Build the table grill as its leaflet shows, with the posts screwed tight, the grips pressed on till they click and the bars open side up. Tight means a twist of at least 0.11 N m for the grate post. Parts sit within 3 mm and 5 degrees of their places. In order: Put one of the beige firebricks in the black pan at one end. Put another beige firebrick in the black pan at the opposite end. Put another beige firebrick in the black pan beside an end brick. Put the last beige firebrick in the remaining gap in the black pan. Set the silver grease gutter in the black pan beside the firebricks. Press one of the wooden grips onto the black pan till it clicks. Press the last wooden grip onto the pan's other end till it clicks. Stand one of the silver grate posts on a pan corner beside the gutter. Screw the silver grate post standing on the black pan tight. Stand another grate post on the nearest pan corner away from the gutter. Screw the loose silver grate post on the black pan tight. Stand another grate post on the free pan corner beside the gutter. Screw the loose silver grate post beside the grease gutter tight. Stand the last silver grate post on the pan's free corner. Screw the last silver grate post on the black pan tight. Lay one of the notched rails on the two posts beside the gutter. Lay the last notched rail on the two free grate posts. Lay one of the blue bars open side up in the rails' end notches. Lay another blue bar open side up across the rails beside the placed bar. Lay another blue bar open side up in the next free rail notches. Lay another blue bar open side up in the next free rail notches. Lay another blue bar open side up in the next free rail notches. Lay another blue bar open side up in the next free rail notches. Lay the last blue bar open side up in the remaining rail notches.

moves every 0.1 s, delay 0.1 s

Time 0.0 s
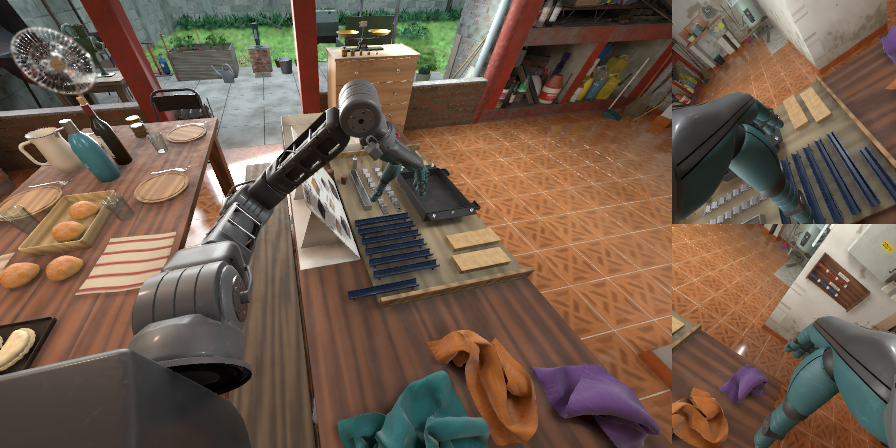C546 R588549269500600499597500524096t515488623i521606624m504606625r487607622e550526176 L534590360499600500403499477096t515512623i521394624m504394625r487393622e443601358 E577546

hold
R500498500 L500498500
R500492500e500492500 L500492500e500492500
R500484500e500483500 L500484500e500484500
R500478500e500479500 L500477500e500478500
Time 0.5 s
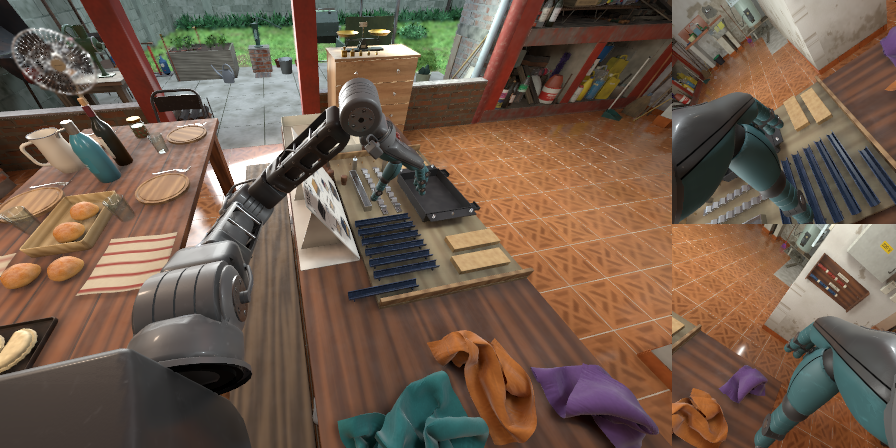C546 R588548269500600499597500524096t515488623i521606624m504606625r487607622e550526176 L533590360499600500403499477096t515512623i521394624m504394625r487393622e443601358 E577546

R500474500e499478501 L500474500e501475502
R500476500e499478501 L500476500e501476501
R500478500e500479500 L500479501e500479500
R500479500e500479500 L500480500e500479500
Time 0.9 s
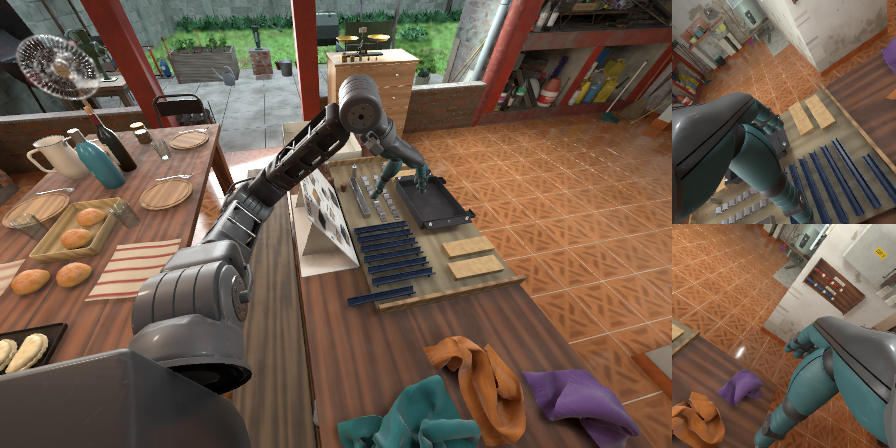C546 R588547269500600499597500524096t515488623i521606624m504606625r487607622e549527177 L533589360499600500403499477096t515512623i521394624m504394625r487393622e443601358 E577546

R500479500e500479500 L500479500e500479500
R500481500e500479500 L500480500e500480500
R500481500e500480500 L500481500e500481500
R500482500e501481500 L500482500e500482499
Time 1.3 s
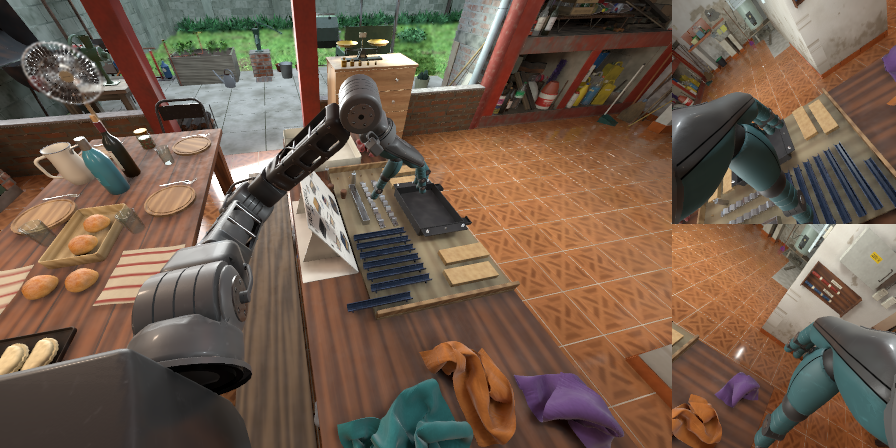C546 R588547269500600499597500524096t515488623i521606624m504606625r487607622e549527177 L533589360499600500403499477096t515512623i521394624m504394625r487393622e443601358 E577546

R500487500e502483498 L500487500e499486498
Re502490498 L500495500
R500499500
hold
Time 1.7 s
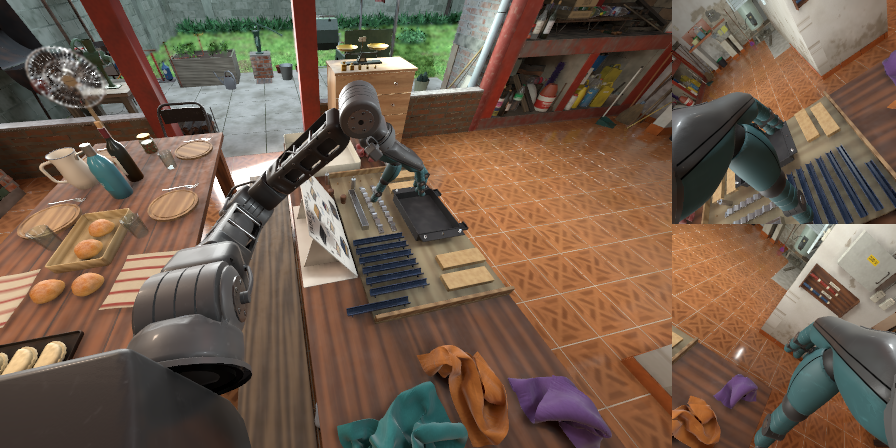C546 R588549269500600499597500524096t515488623i521606624m504606625r487607622e550527176 L533591360499600500403499477096t515512623i521394624m504394625r487393622e443602358 E577546

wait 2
R500500500 L500499500
R500501500
R499503502501499501500
R498505503503497503500
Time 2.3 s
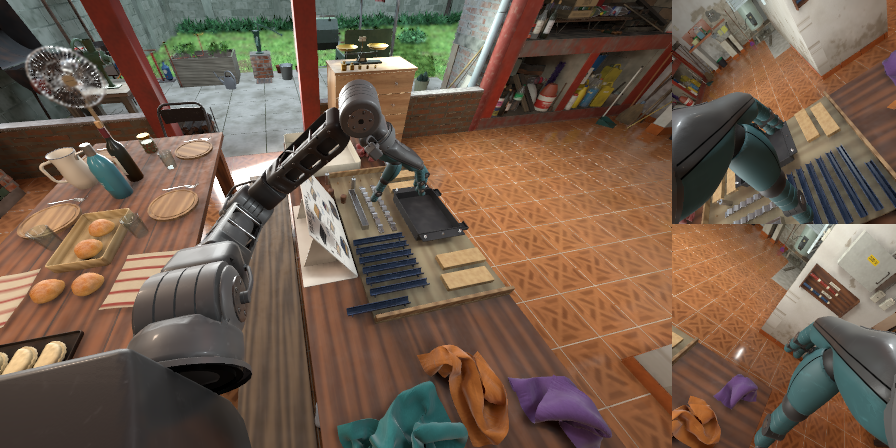C546 R588549269500600499597500524096t515488623i521606624m504606625r487607622e550527176 L533591360499600500403499477096t515512623i521394624m504394625r487393622e443602358 E577546

R497507505504496505500
R496509507505495506500
R495510509507494507500
R493511510509493509500
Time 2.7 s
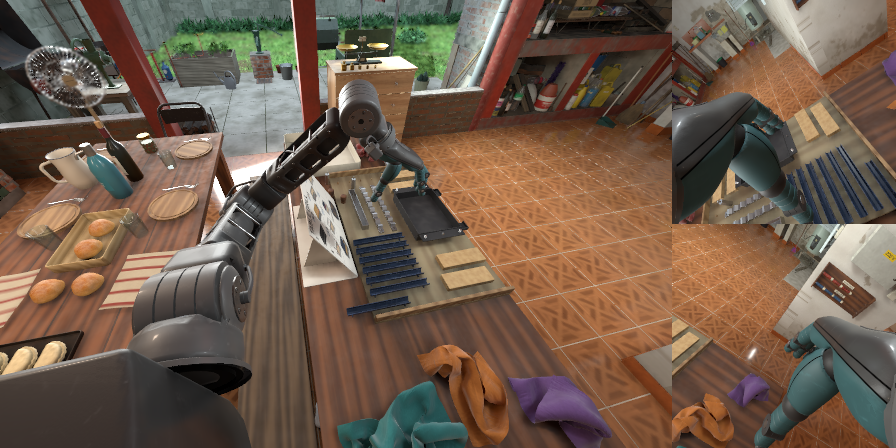C546 R586552272493600504595505530096t515488623i521606624m504606625r487607622e552530175 L533591360499600500403499477096t515512623i521394624m504394625r487393622e443601358 E577546

R491513511510492510500
R489512512512491511500e510516491
R489511513514491513500e510518489
R488509512515491514500e511522489
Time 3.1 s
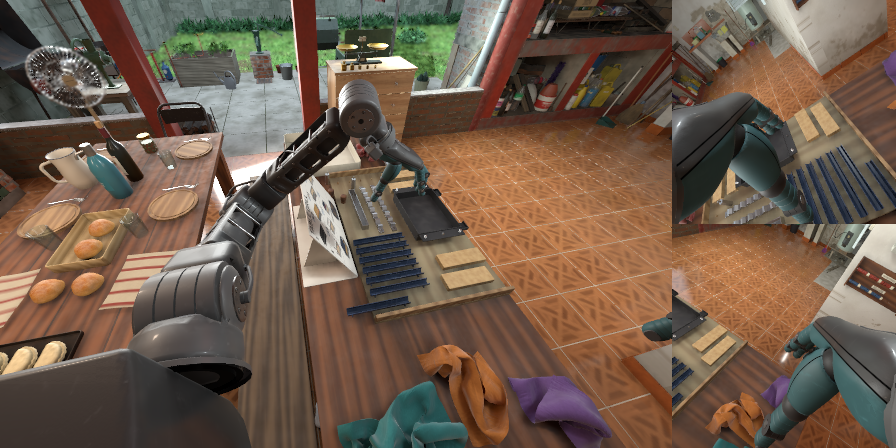C546 R581557277477596517590514542096t515488623i521606624m504606625r487607622e557536172 L533590360499600500403499477096t515512623i521394624m504394625r487393622e443601358 E577546

R487506511517492515500e512527488
R486502510520492516500e511528484
R488499508521493517500
R491495505523495518500
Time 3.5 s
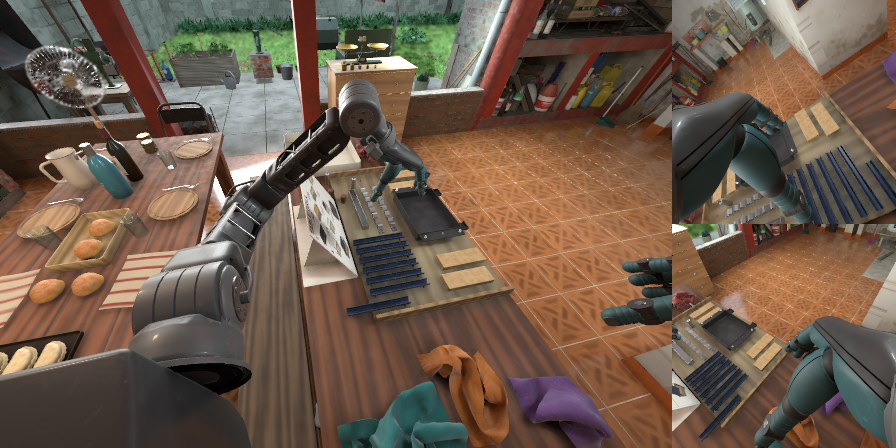C546 R574559283450578538578520560096t515488623i521606624m504606625r487607622e563550165 L533590360499600500403499477096t515512623i521394624m504394625r487393622e443601358 E577546

R493491501524496519500e508537482
R498487496525498520500e505534479
R504483491527501520500e503537477
R510481486528503521500e501541476
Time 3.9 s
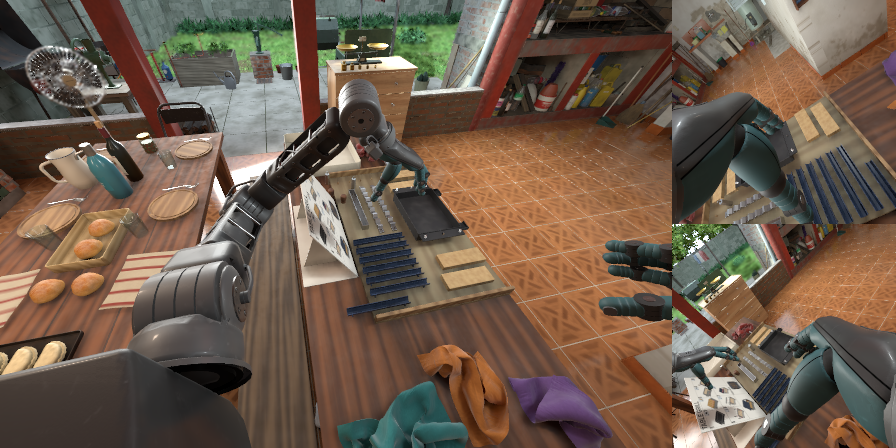C546 R571554284432548556570519569096t515488623i521606624m504606625r487607622e565562158 L533590360499600500403499477096t515512623i521394624m504394625r487393622e443601358 E577546

R517481480527505521500e497542475
R525482473527508522500e494542475
R533485466527511523500e491541474
R539489459526513523500e487540472
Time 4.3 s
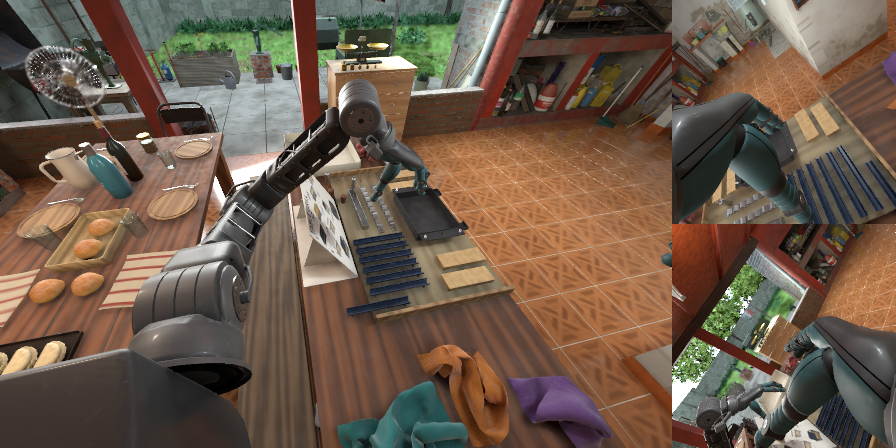C546 R578543276430498571570512570096t515488623i521606624m504606625r487607622e564579148 L533590360499600500403499477096t515512623i521394624m504394625r487393622e443601358 E577546

R544496453524516524500e484538472
R548503447523518524500e480536470
R550512442521520524500e477534470
R551522437518521525500
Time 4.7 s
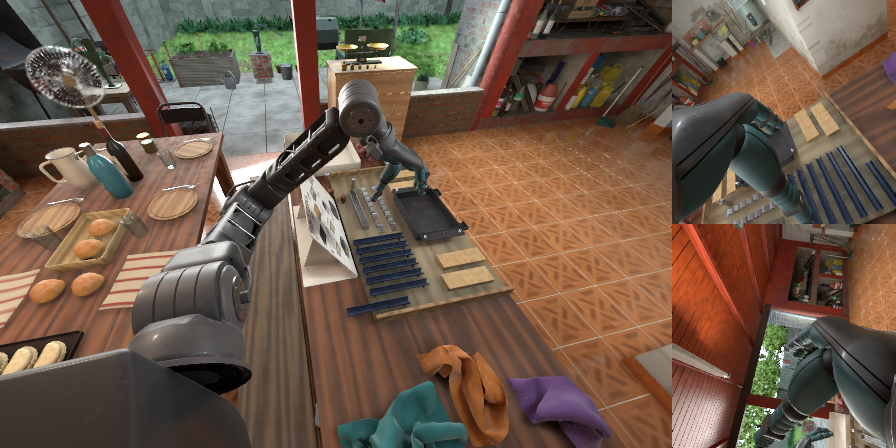C546 R598539257457450575581516557096t515488623i521606624m504606625r487607622e557596135 L533590360499600500403499477096t515512623i521394624m504394625r487393622e443601358 E577546

R548531433515522526500
R544539431513524526500e470523470
R538547430510525526500e468521472
R531555431507524527500e467516472
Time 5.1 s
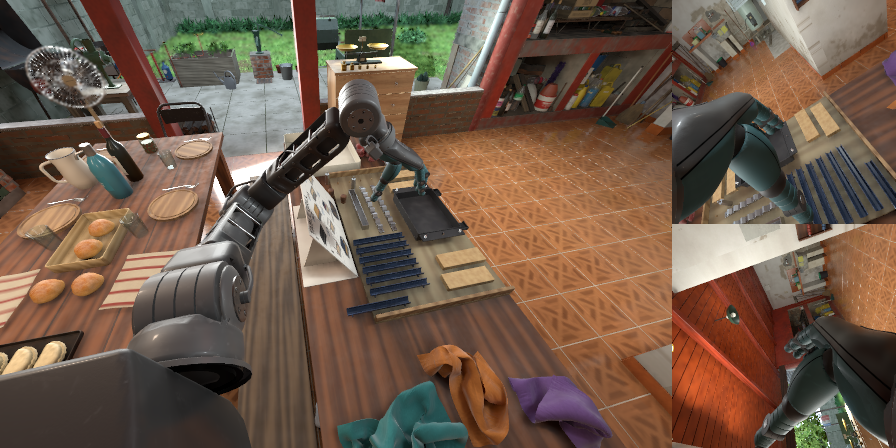C546 R624553224514426566586542530096t515488623i521606624m504606625r487607622e542609117 L533590360499600500403499477096t515512623i521394624m504394625r487393622e443601358 E577546

R523560430505523527500e467510472
R517564430503523528500e467506473
R512568428503523530500e469502475
R508570424505524532500e471499477
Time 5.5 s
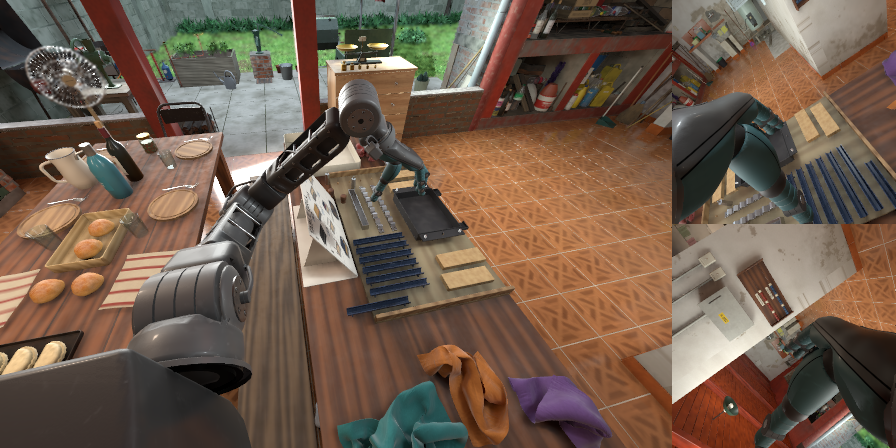C546 R635581193564440548567574505096t515488623i521606624m504606625r487607622e527611105 L533590360499600500403499477096t515512623i521394624m504394625r487393622e443602358 E577546

R505572417509525535500e472496479
R502570412514525535500e475495483
R498566411518526533500e478495486
R492559414521527530500e482496489
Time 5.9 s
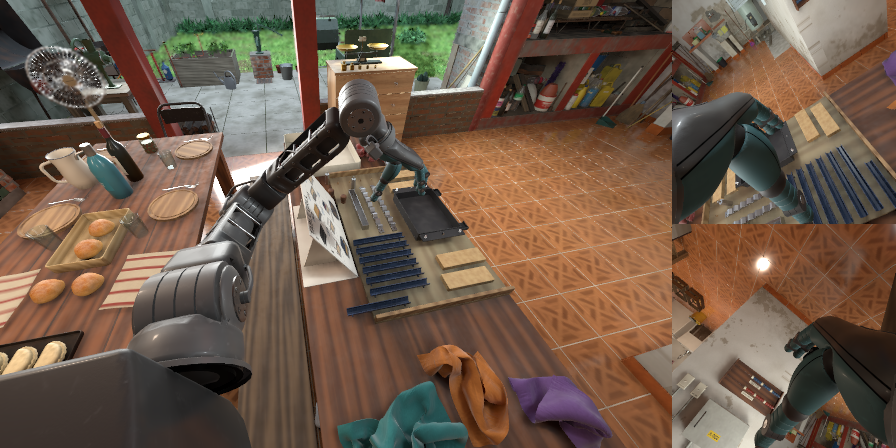C546 R639610160595473517528596500096t515488623i521606624m504606625r487607622e518610098 L533590360499600500403499477096t515512623i521394624m504394625r487393622e443602358 E577546

R487551420523528527500e485495491
R482544427525528525500e487495492
R479537434526527522500e488495493
R475532441525526519500e488496493
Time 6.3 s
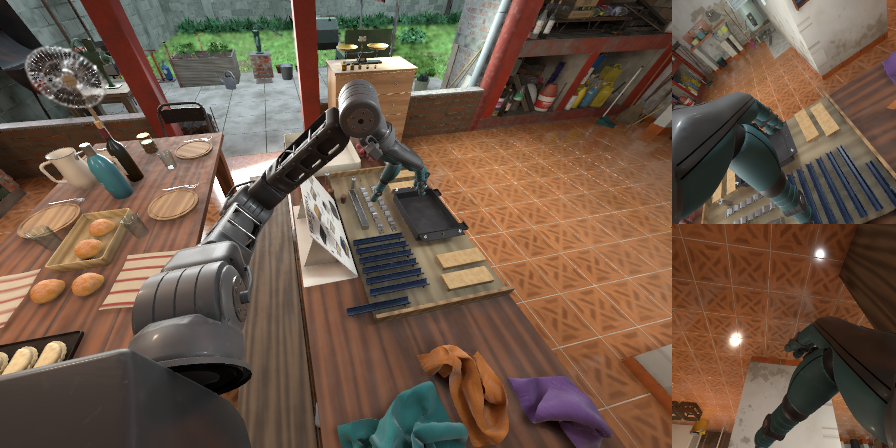C546 R634635123596516476491595529096t515488623i521606624m504606625r487607622e511607093 L533591360499600500403499477096t515512623i521394624m504394625r487393622e443602358 E577546

R473525449524526517500e489495494
R472519457524525516500e490494494
R473513463524523514500e491493494
R474509469523521512500e491494495
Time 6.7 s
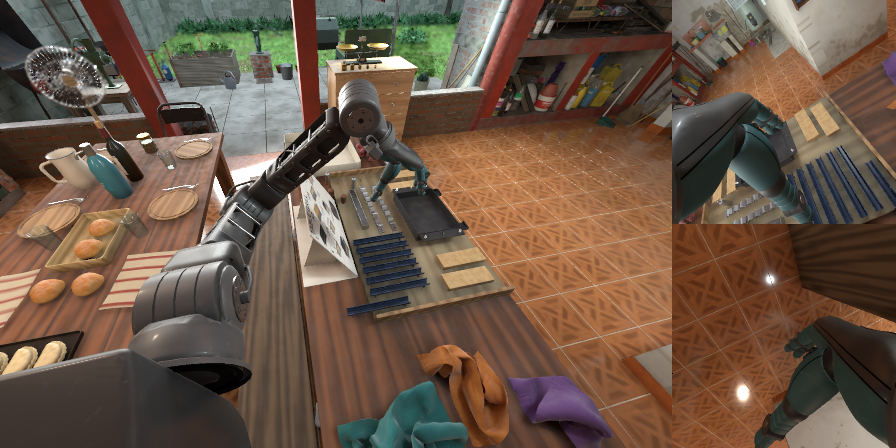C546 R621647099572553456486573567096t515488623i521606624m504606625r487607622e506605091 L533590360499600500403499477096t515512623i521394624m504394625r487393622e443601358 E577546

R476504474521520510500e492492495
R478500478520518509500e493492495
R480497482519516508500e494492495
R482494485518515507500e495493496
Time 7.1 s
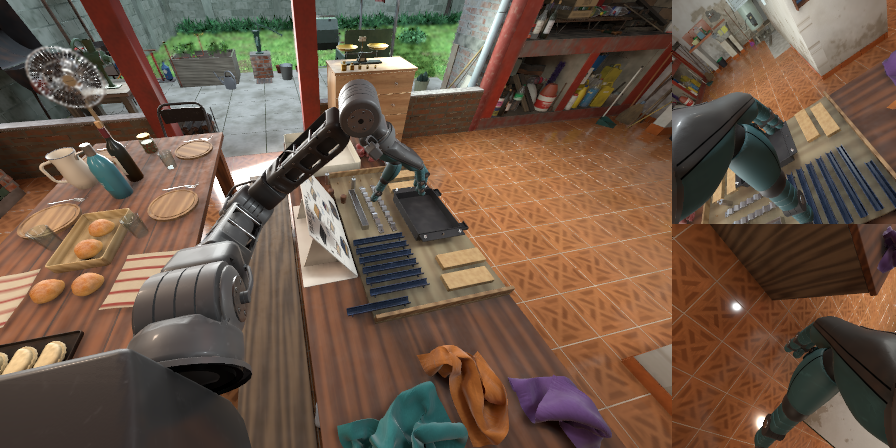C546 R609651086546580461502542591096t515488623i521606624m504606625r487607622e501601088 L533590360499600500403499477096t515512623i521394624m504394625r487393622e443602358 E577546

R484492487517513506500e495494497
R487491489516512505500e496494497
R489490491514510504500e497495497
R490490492512509503500e496495497
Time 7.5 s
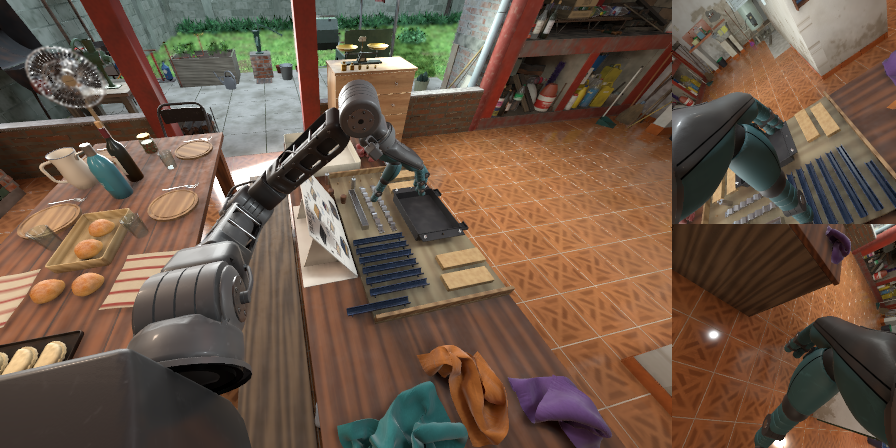C546 R602648081533591474516522596096t515488623i521606624m504606625r487607622e499600087 L533591360499600500403499477096t515512623i521394624m504394625r487393622e443602358 E577546

R492491493511508503500e497496498
R494491494509506503500e498496499
R495492496508504501500e499498499
R496494497506504501500e498497499
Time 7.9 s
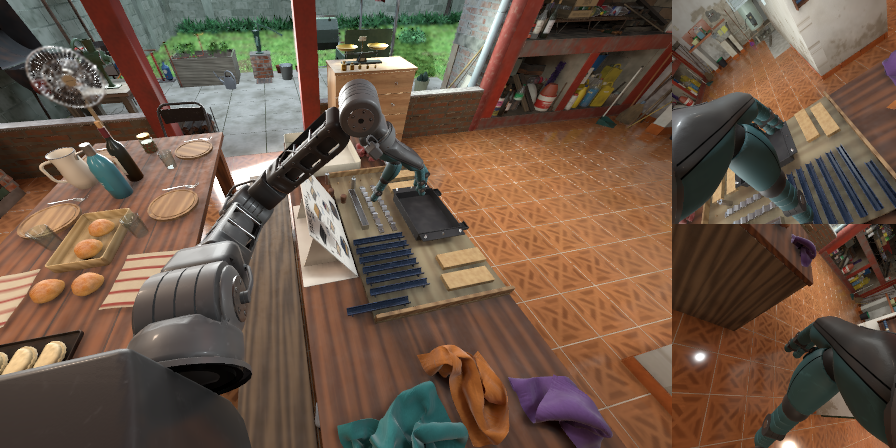C546 R598644079526595486527507596096t515488623i521606624m504606625r487607622e498598086 L533590360499600500403499477096t515512623i521394624m504394625r487393622e443601358 E577546

R497496498504503501500e499498499
R499497498e500498499
R499498499501501500500
R500499500
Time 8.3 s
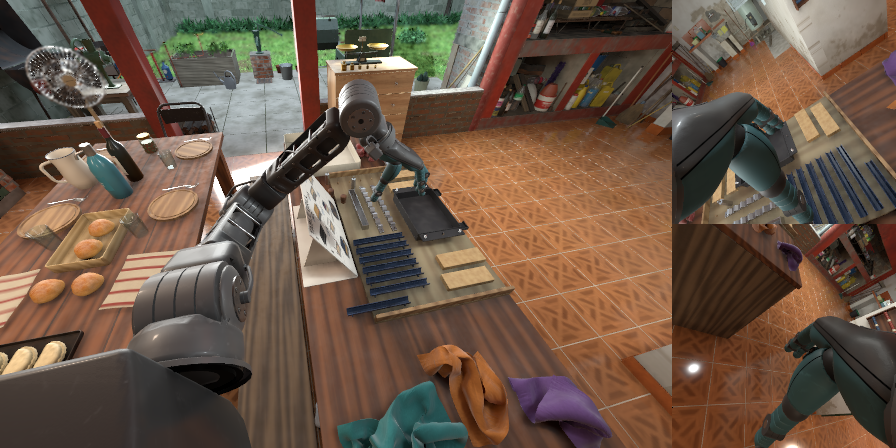C546 R597642078525597492531500595096t515488623i521606624m504606625r487607622e497597086 L533590360499600500403499477096t515512623i521394624m504394625r487393622e443601358 E577546

hold
hold
hold
B500502501
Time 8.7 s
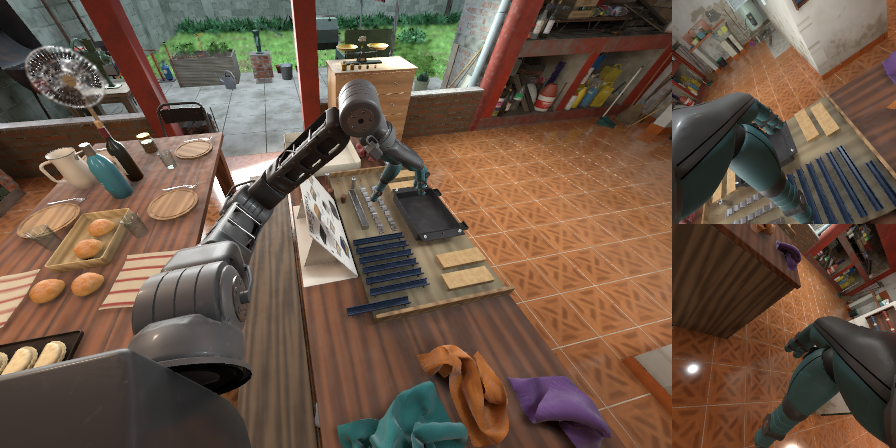C546 R597642078525597492531500595096t515488623i521606624m504606625r487607622e497597086 L533590360499600500403499477096t515512623i521394624m504394625r487393622e443601358 E577546

B500506503
B500512505
B501518507
B501524509
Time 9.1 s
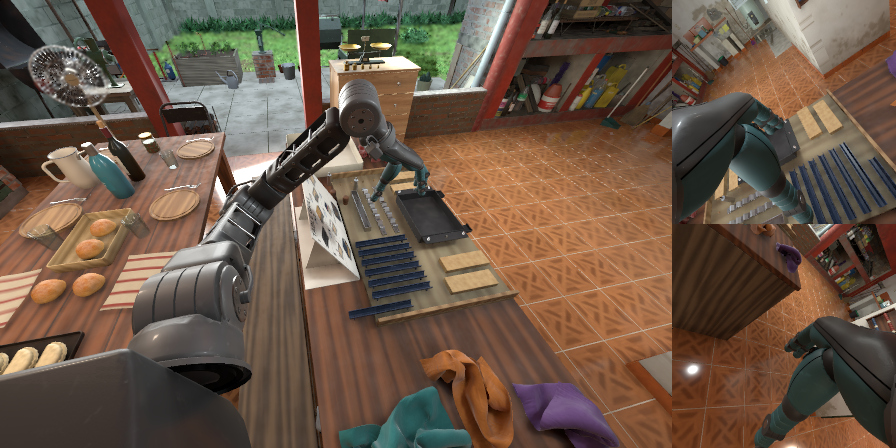C546 R597641078525597492531500595096t515488623i521606624m504606625r487607622e497597085 L533590360499600500403499477096t515512623i521394624m504394625r487393622e443601357 E577546

B501529512
B501534514
B502539516
B503544518
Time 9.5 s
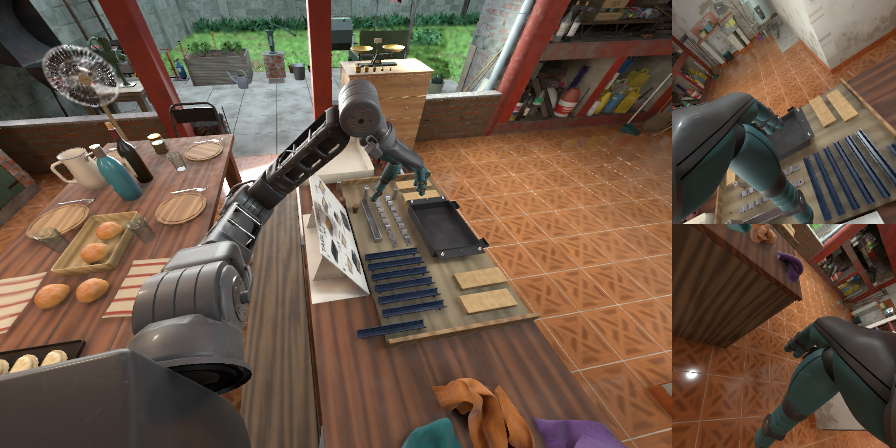C546 R597641078525597492531500595096t515488623i521606624m504606625r487607622e497597083 L533590360499600500403499477096t515512623i521394624m504394625r487393622e444601356 E577546

B504549520
B505553521
B506557523
B507560524
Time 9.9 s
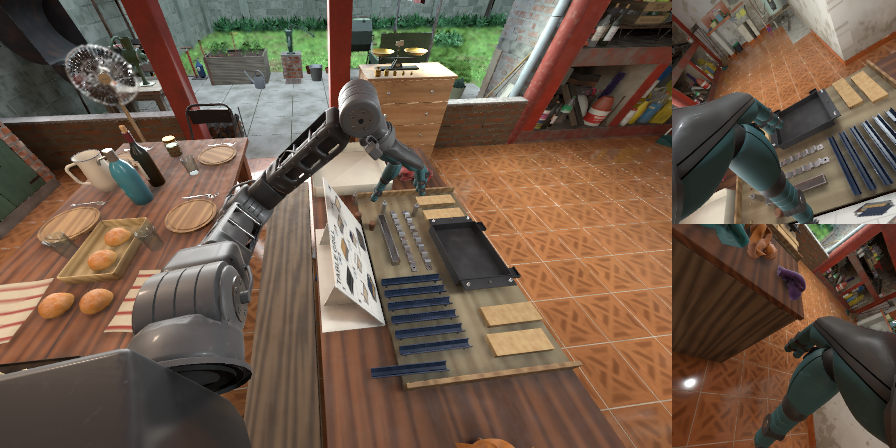C546 R597641078525597492531500595096t515488623i521606624m504606625r487607622e497597086 L533590360499600500403499477096t515512623i521394624m504394625r487393622e443601358 E577546

B509563525
B511566527
B513568528
B514569528
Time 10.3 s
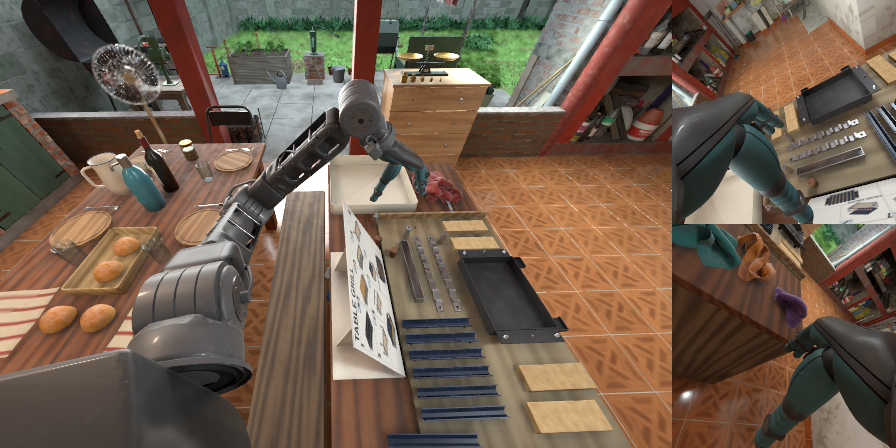C546 R597642078525597492531500595096t515488623i521606624m504606625r487607622e497597086 L533590360499600500403499477096t515512623i521394624m504394625r487393622e443601358 E577546

B515570528
B518571529
B520571529
B521570529
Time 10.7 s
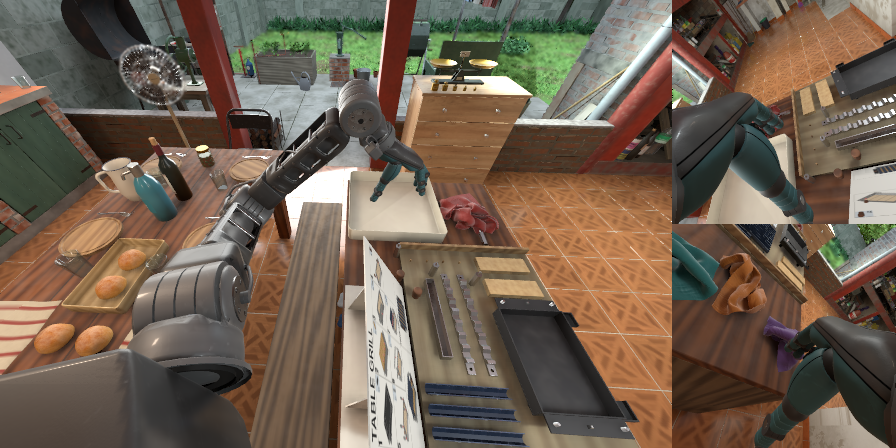C546 R597642078525597492531500595096t515488623i521606624m504606625r487607622e496597081 L533590360499600500403499477096t515512623i521394624m504394625r487393622e444602354 E577546

B522568529
B523567528
B524565527
B525562527
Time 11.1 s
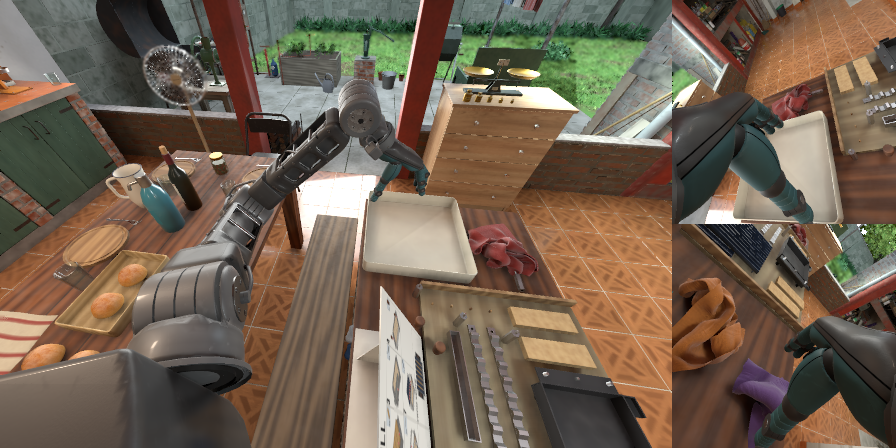C546 R597641078525597492531500595096t515488623i521606624m504606625r487607622e495597081 L533590360499600500403499477096t515512623i521394624m504394625r487393622e444602354 E577546

B525559526
B524556524
B524552523
B524547522
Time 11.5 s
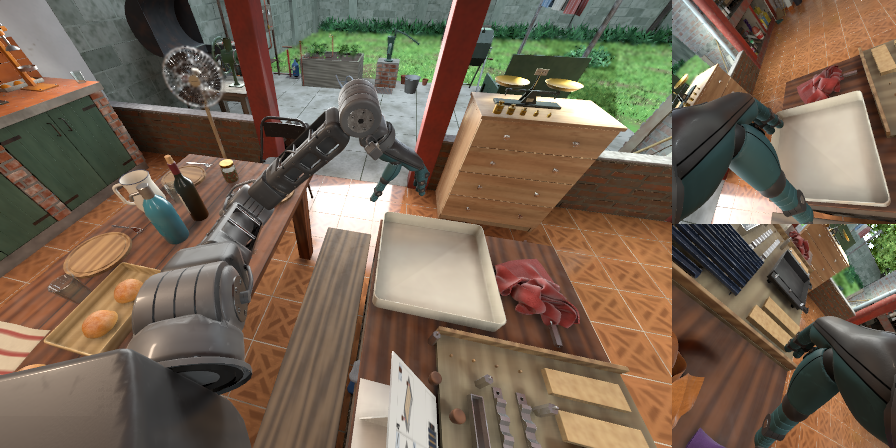C546 R597642078525597492531500595096t515488623i521606624m504606625r487607622e496597082 L533590360499600500403499477096t515512623i521394624m504394625r487393622e443602355 E577546

B522543520
B520539518
B519535516
B518530514
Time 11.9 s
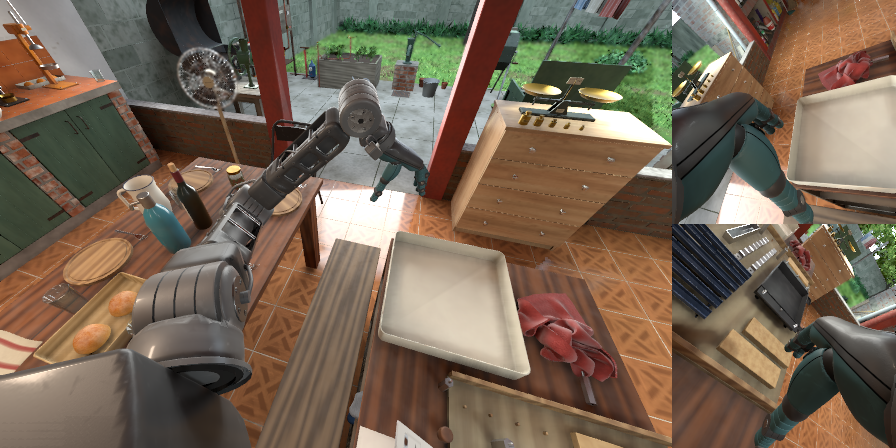C546 R597642078525597492531500595096t515488623i521606624m504606625r487607622e497597085 L533590360499600500403499477096t515512623i521394624m504394625r487393622e443601358 E577546

B515525512
B512521510
B510516507
B507511505
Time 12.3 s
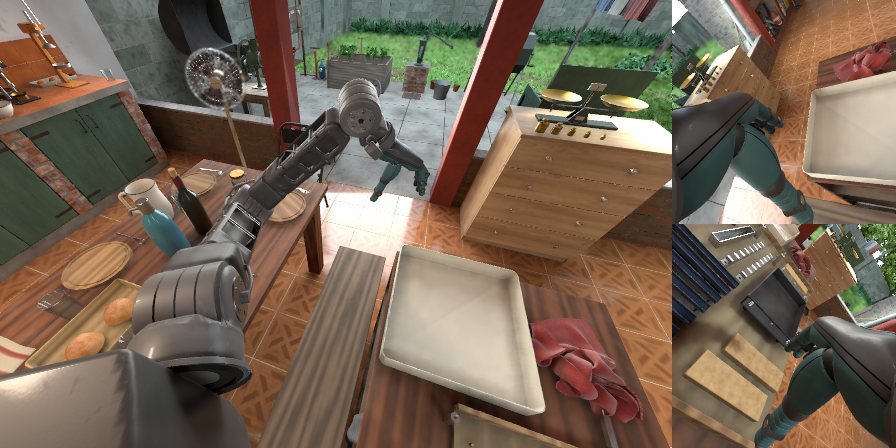C546 R597642078525597492531500595096t515488623i521606624m504606625r487607622e497597084 L533590360499600500403499477096t515512623i521394624m504394625r487393622e443601357 E577546

B503506503
hold
hold
hold
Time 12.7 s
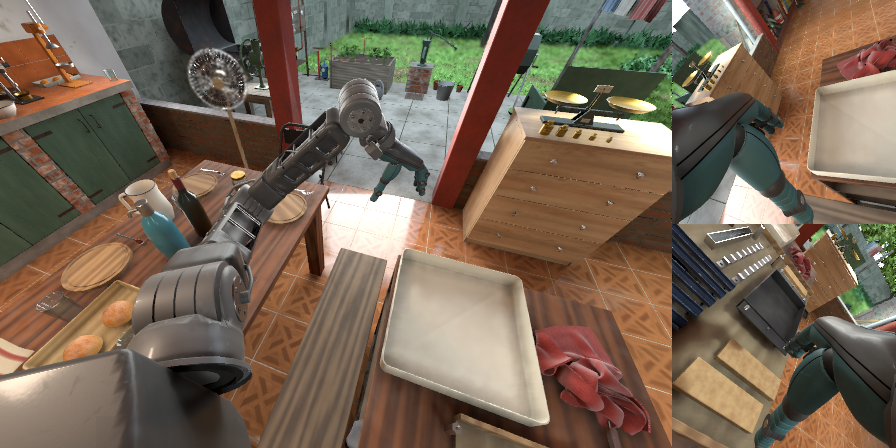C546 R597641078525597492531500595096t515488623i521606624m504606625r487607622e497597086 L533590360499600500403499477096t515512623i521394624m504394625r487393622e443601358 E577546

hold
hold
hold
E499500
E488503
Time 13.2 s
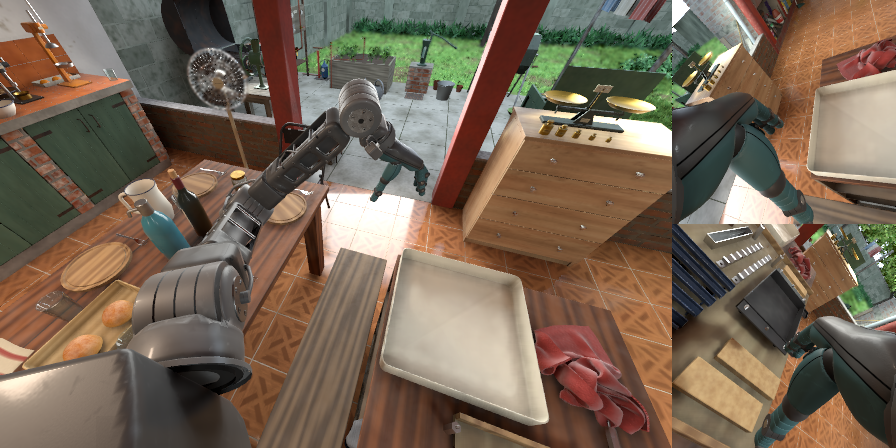C546 R597642078525597492531500595096t515488623i521606624m504606625r487607622e497597086 L533590360499600500403499477096t515512623i521394624m504394625r487393622e443601358 E577546

E466508
E437515
E407522
E380528
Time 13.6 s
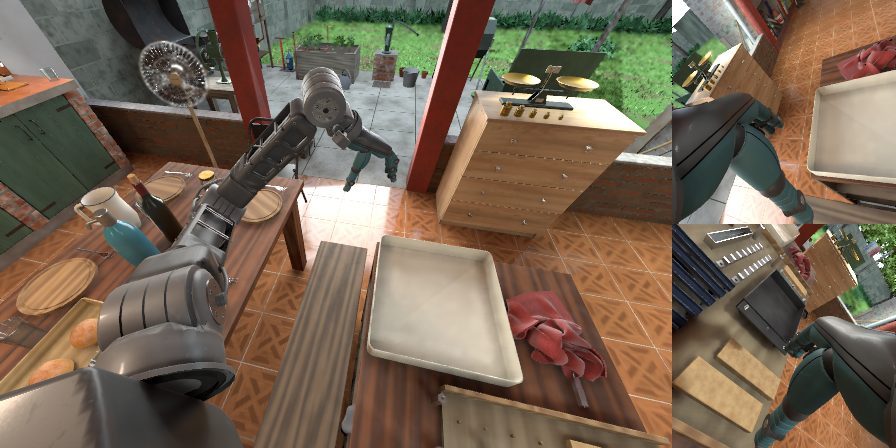C548 R621641097526597496515500599096t515488623i521606624m504606625r487607622e522596088 L511590365499600500408499461096t515512623i521394624m504394625r487393622e422601347 E567549

E359533
E345537
E339538
E342537
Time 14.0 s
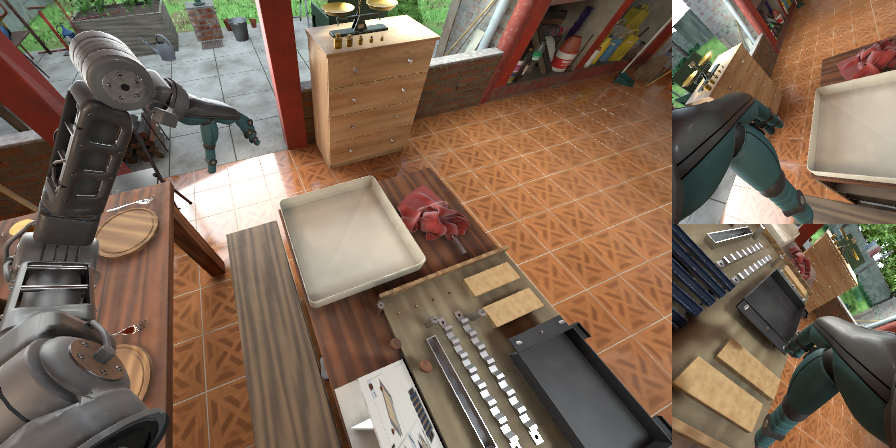C557 R675638194523597512455500590096t515488623i521606624m504606625r487607622e599594129 L431587350500600499447499415096t515512623i521394624m504394625r487393622e369598284 E532557

E353535
E372530
E397524
E428517
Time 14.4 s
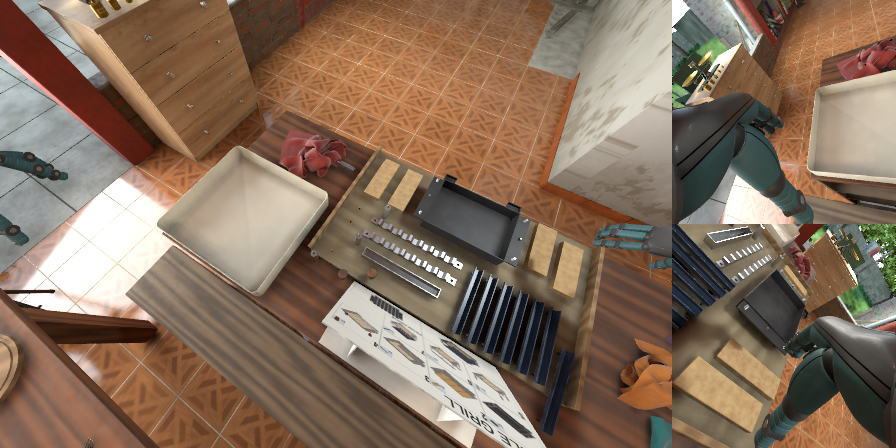C566 R660635317511597524409500541096t515488623i521606624m504606625r487607622e641591218 L372584284500600499513499401096t515512623i521394624m504394625r487393622e365595194 E493566

hold
hold
hold
hold
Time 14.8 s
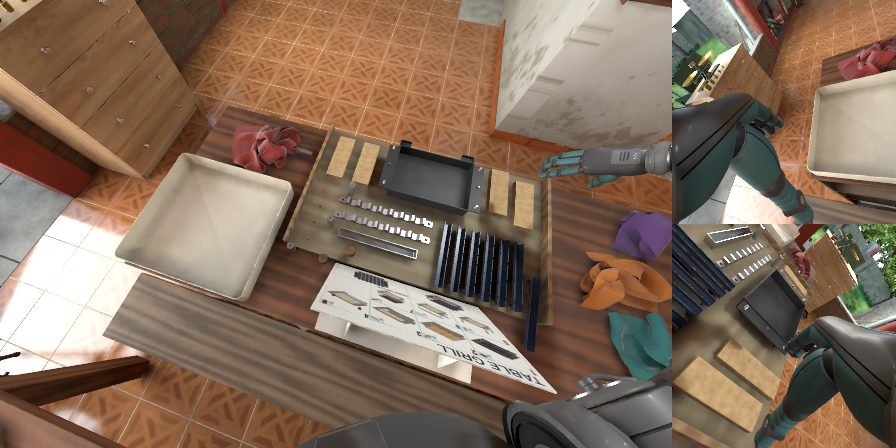C568 R647635338507597525404500529096t515488623i521606624m504606625r487607622e642590238 L367584267500600499526499403096t515512623i521394624m504394625r487393622e372595177 E485568

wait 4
Rr500497501
Ri501500500m501500500r500476499
Ri502500500m502500500r501442481
Ri502500500r502441455
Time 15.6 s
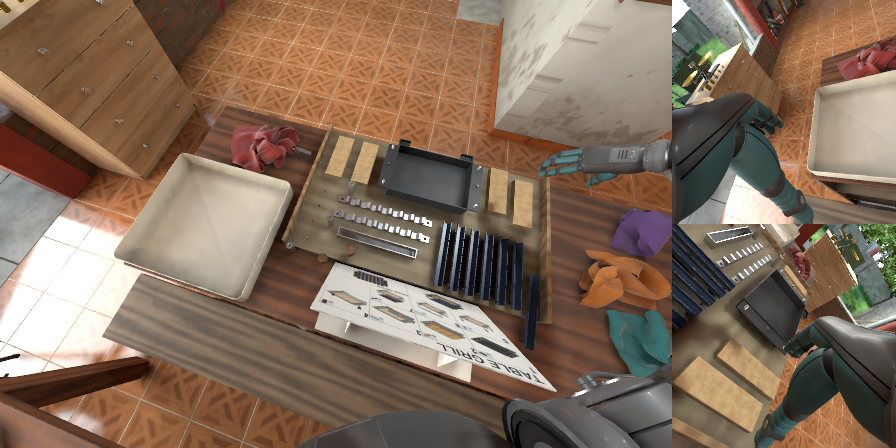C568 R647635339507597525404500528096t515488623i522606624m505606625r487589622e642590239 L366584267500600499526499404096t515512623i521394624m504394625r487393622e372595176 E485568

Rr503464450
hold
Rr501500486
hold
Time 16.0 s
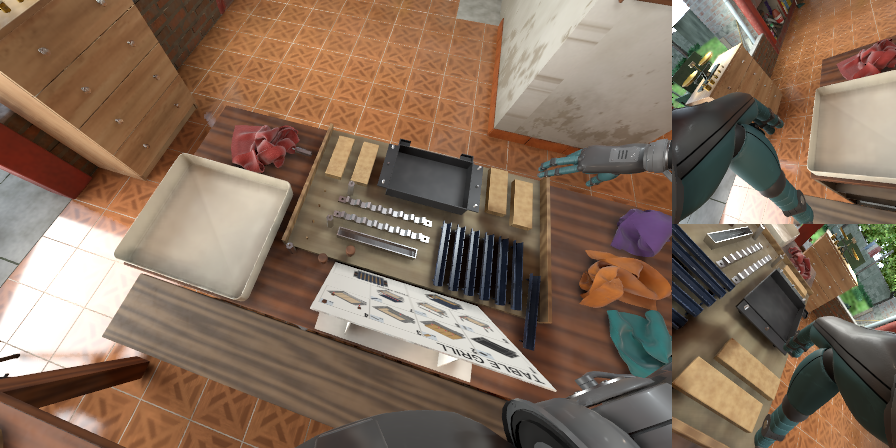C568 R647635339507597525404500528096t515488623i523606624m506606625r490539570e642590239 L366584267500600499526499404096t515512623i521394624m504394625r487393622e372595176 E485568

R500503500t500508501i500489501m500492500
R500511500501500500500t500512501i500485501m500488500
R500521500503500499500t500514501i501487500m500488500
R500534500504500499500t500511500i501496500m500489500
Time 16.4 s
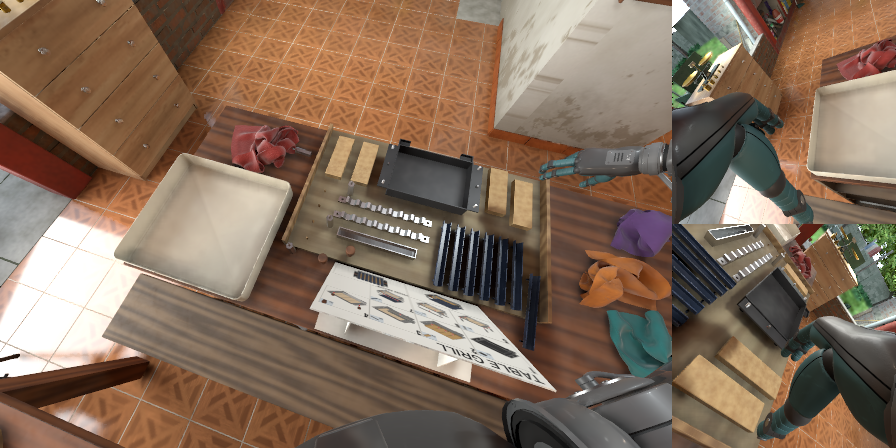C568 R647638339508596526404500529082t515498624i523592625m506597625r491540567e642591239 L367584267500600499526499404096t515512623i521394624m504394625r487393622e372595176 E485568

R500542500504500499500t500506500i500497500m500495500
R500541500504500498500t500501500i500499500m501500500e495514496
R500535500504501498500t500507500i500495500m500498500r500500499
R501528499t500502500i500499500m500499500
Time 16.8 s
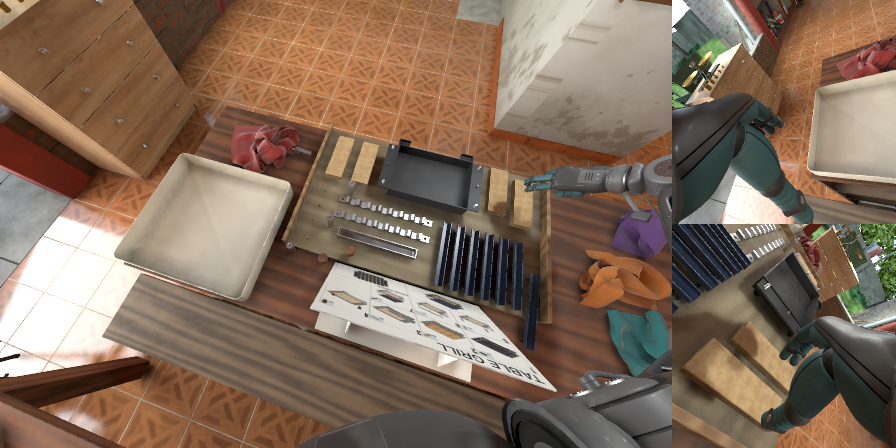C568 R647655339510594532404500529070t515505624i524589625m506591625r491540566e640598237 L366584267500600499526499404096t515512623i521394624m504394625r487393622e372595176 E485568

R500520499t500499500m500497500
R500509501t500497500
Rm500499500
R500500500
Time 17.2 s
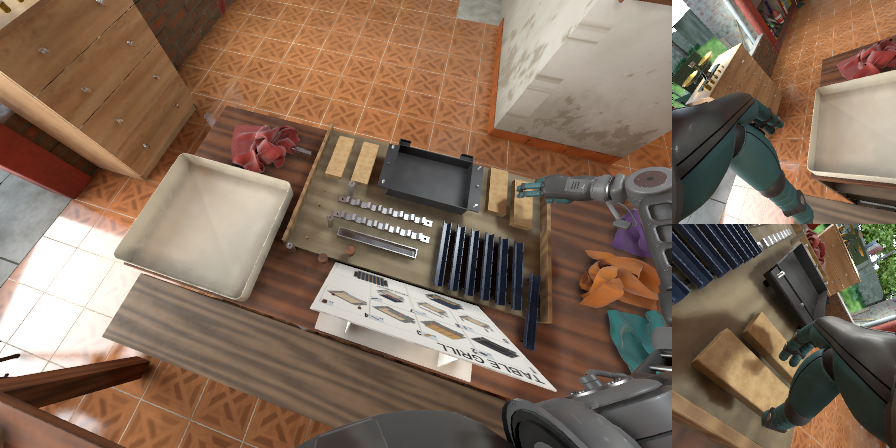C568 R647662339510594533404500529067t515506624i524588625m506588625r491540566e638601237 L366584267500600499526499404096t515512623i521394624m504394625r487393622e372595176 E485568

hold
R500502499
R499508499
R498515499
R498518499
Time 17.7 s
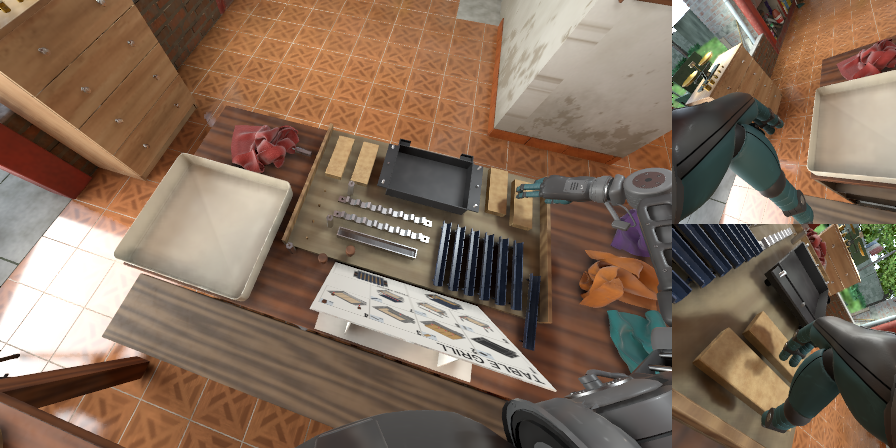C568 R647663339510594533404500529067t515506624i524588625m506588625r491540566e638602237 L367584267500600499526499404096t515512623i521394624m504394625r487393622e372595176 E485568

R499518500
R500516500
R500513500
R500507500
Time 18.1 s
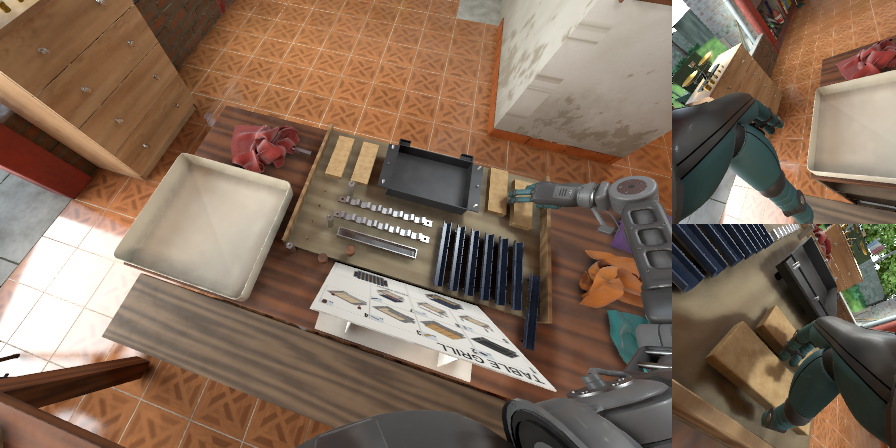C568 R646672339510594533404500529067t515506624i524588625m506588625r491540566e635606239 L366584267500600499526499404096t515512623i521394624m504394625r487393622e372595176 E485568

hold
hold
Rt500508500i500492500m500492500
R500500500t500512500i500488500m500488500
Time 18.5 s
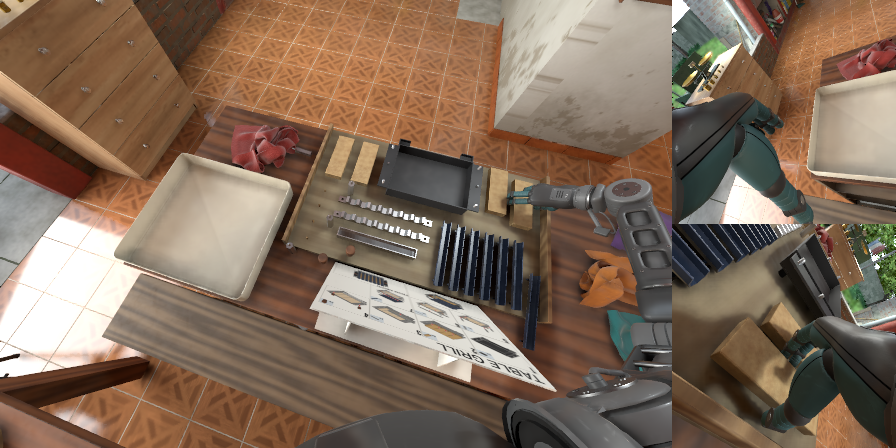C568 R646673339510594533404500529063t515507624i524586625m506586625r491540566e635606239 L366584267500600499526499404096t515512623i521394624m504394625r487393622e372595176 E485568

Rt500511500i500488500m500488500
Rt500501500i500501500m500500499
Rt501513498i499497499m500497498r499500498
Rt502525496i499491499m500491497r500500497
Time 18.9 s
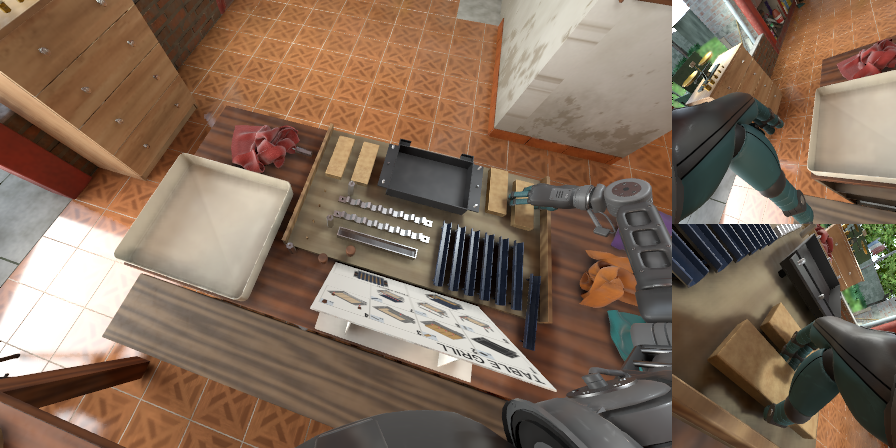C568 R646673339510594533404500529053t515513624i524582625m506582625r490540565e635606239 L366584267500600499526499404096t515512623i521394624m504394625r487393622e372595176 E485568

R500495500t502526495i499488498m500488497r500500497
R500481500t502528494i499483498m500483497r500500497e507490497
R500467501r500500497e510484494
R498456502r500500497
